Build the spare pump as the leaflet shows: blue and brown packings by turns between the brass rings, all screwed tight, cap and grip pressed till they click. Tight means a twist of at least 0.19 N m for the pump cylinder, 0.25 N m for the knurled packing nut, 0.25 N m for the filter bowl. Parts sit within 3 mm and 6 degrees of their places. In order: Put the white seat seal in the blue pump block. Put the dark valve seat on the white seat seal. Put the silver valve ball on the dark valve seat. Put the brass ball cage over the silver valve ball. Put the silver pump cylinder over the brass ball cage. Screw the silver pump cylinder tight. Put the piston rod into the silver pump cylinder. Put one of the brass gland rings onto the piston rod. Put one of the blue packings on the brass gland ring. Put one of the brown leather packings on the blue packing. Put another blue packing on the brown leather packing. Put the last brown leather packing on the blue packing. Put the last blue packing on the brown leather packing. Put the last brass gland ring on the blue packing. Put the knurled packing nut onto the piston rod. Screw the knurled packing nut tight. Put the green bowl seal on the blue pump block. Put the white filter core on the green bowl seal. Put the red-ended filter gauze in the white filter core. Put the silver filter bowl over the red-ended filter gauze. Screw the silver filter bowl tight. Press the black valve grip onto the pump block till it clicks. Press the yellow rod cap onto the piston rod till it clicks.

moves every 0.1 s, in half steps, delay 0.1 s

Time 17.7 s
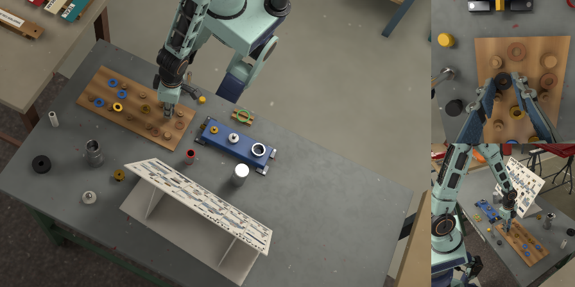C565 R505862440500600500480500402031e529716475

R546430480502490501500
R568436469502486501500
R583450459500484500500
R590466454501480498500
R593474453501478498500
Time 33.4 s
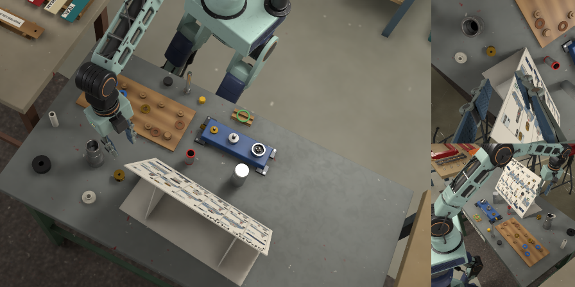C565 R473818387515598490572495569046e504731469

R479608497495482502500
R488608498493482501500
R492600498495486502500
R497576498497490501500
R498548499497494501500
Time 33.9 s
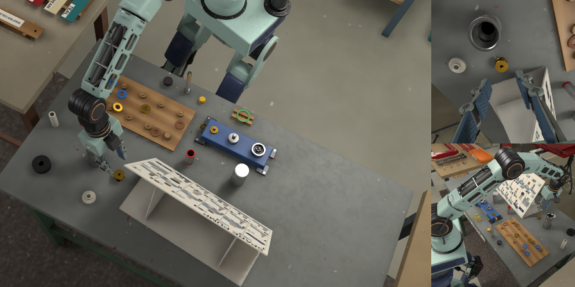C565 R468847386517598489559499581046e495743464

R500522500
hold
R500500500
hold
R500502500
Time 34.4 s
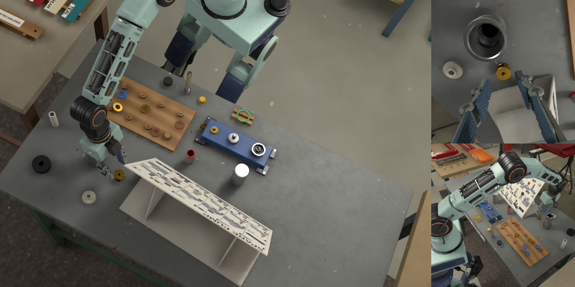C565 R468854386517598488556500583046e493746463

R504512497
R507524495e505510487
R507538495
R505544496
R501536498
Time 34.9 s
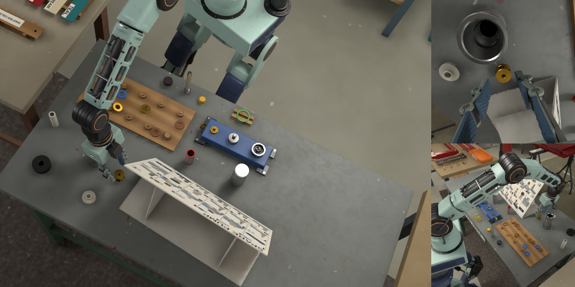C565 R469859385517598488556500583046e493748461

R500522500
R500508500
hold
hold
R500500500500500500476
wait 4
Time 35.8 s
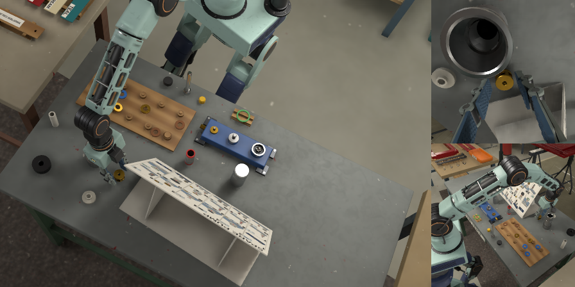C565 R469864385517598488557500582046e493751460

hold
hold
hold
R500498500
R502484501
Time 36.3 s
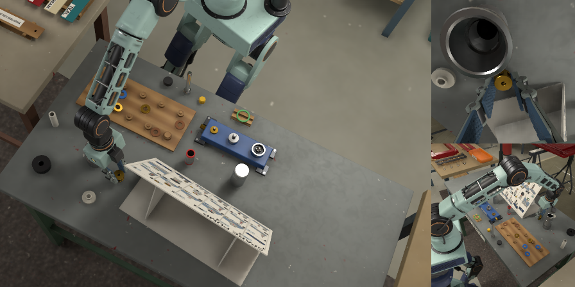C565 R469864385517598488557500582031e493751460

R504466509501500503500
R516452537502500508500
R530446565502500513500
R545448580503500515500
R557452582505502512500
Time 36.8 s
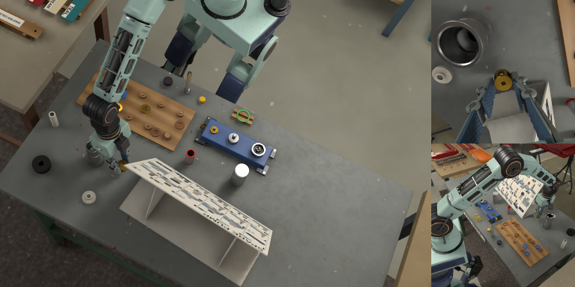C565 R472855392511599488557503582031e498738466

R573458571505500507500
R584462559506500506500
R597466540
R604470524503500502500
R605478509504500500500
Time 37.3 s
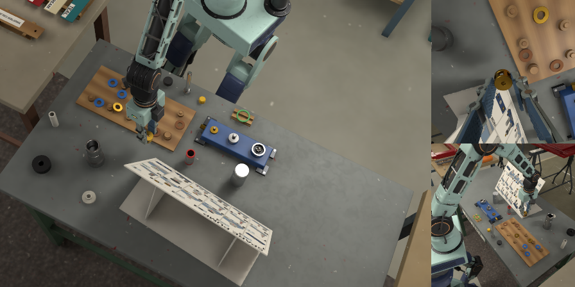C565 R493844409503599490557506582031e515717479

R609482497
R611486491502500497500
R608488487501500494500
R609492485501500494500
R610496484501498494500
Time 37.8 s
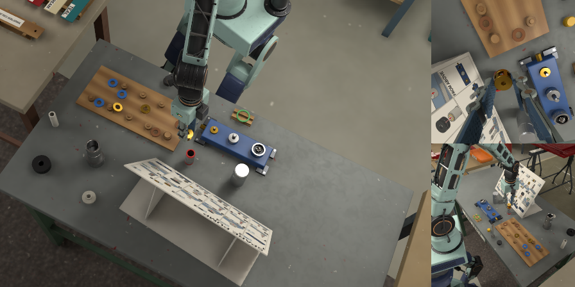C565 R522839409504600492557504582031e528712481

R610500484499500493500
R610502488498500492500
R610506493496500491500
R608512496496500491500e532504488
R607518501496500491500
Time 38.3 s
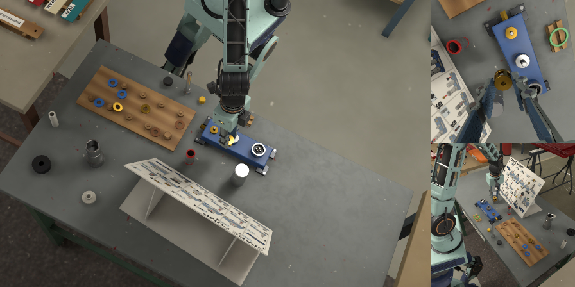C565 R552839406510599491557501582031e537712478

R596522505496500491500
R570524507
R540522506497500496500
R517514503
R503504502499500497500
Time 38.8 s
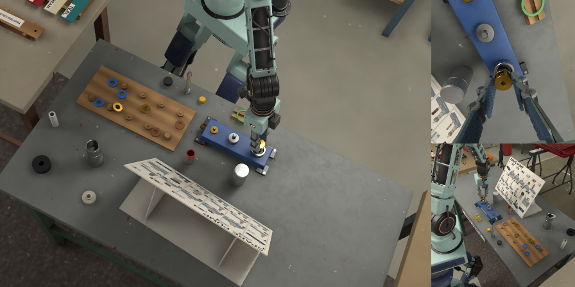C565 R574845407516598489558500582031e543714475

R500498500
hold
hold
hold
R499508497
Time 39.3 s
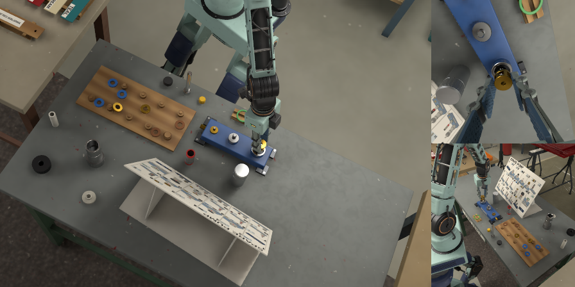C565 R575846407517598488558500582031e543714474

R500516496
R501522498
R500520500
R500518500
R500512500
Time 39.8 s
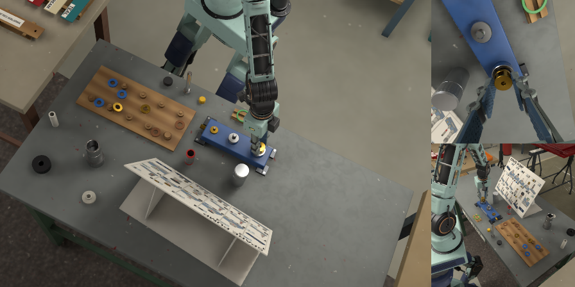C565 R575850407517598488558500582031e543716471

R500508500
hold
hold
R499498497
R499500497
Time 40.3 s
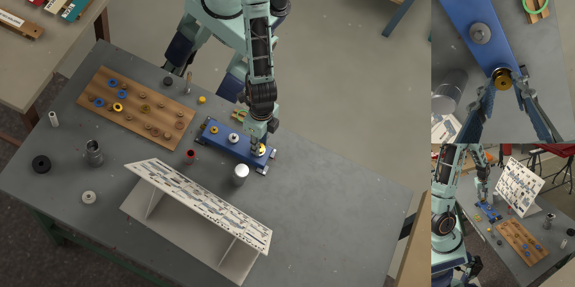C565 R575852407517598489557499582031e543717470

R499506497
R499510497
R499508497
hold
hold
R501504498499500502514
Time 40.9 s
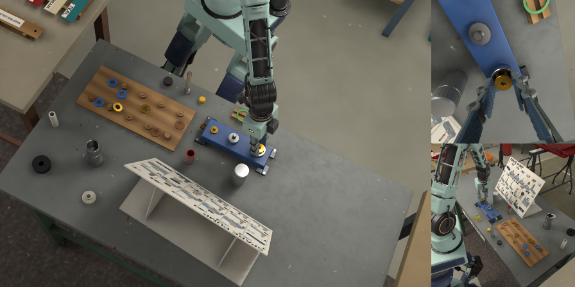C565 R575853407517598489557499582031e543718469

R501504498499500502510
hold
hold
R499490502
R499474502
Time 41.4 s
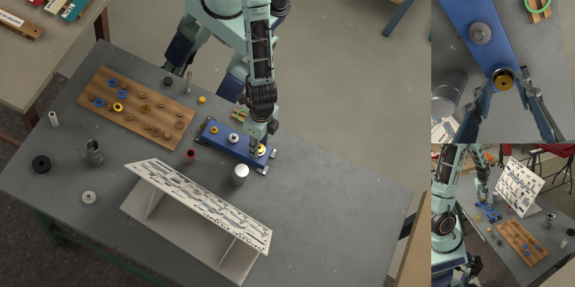C565 R575853406517598488557500582041e544718469

R488452500
R470430497
R446424495502500501504
R425434495503500504500
R410448493504500505505
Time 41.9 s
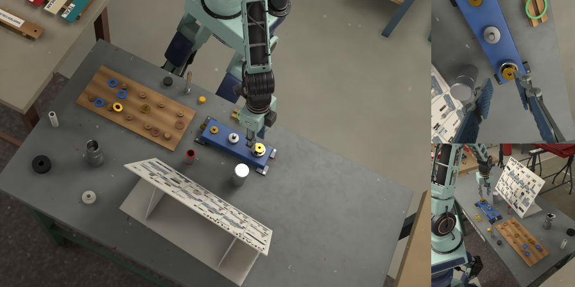C565 R568839406516598488558501582043e541712479

R401460493505500503500
R396468492505500503500
R395474491504500505500
R395480491503500506504
R394484493
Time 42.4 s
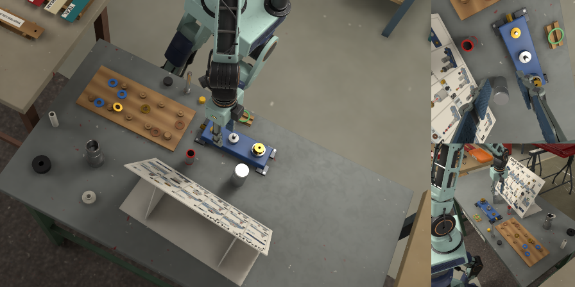C565 R541828404513599491558500582047e533710484

R392486492504500505500
R390488491503500506500
R391492490503500506504
R392494492503500506500
R392496492503500506500
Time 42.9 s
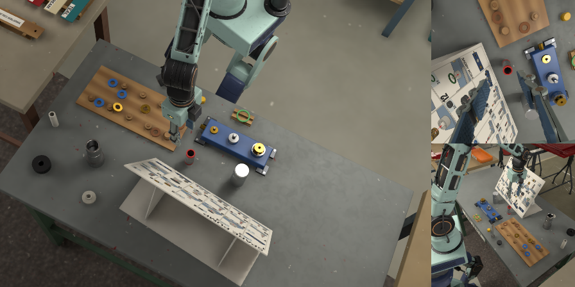C565 R512824402508600495557500582055e525713481

R393498490
R392502492503500504500e466528474
R389504493503500506500e464532471
R394508489503500506505
R391510490502500505500
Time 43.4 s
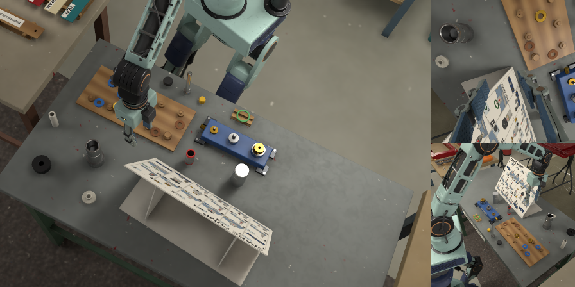C565 R482824399504600498557499582055e514720475

R392518492
R399524492501500503497
R419528493
R448528494500500504500
R476520498
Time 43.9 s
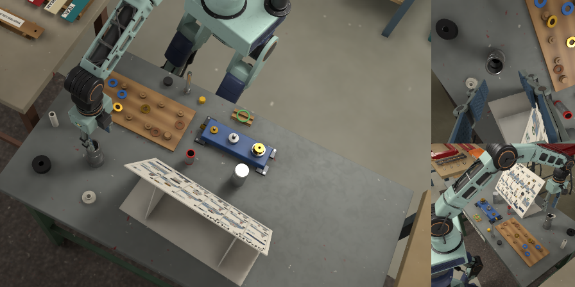C565 R455829397502600500557499582058e500734468

R494508499
hold
R500500500
hold
hold
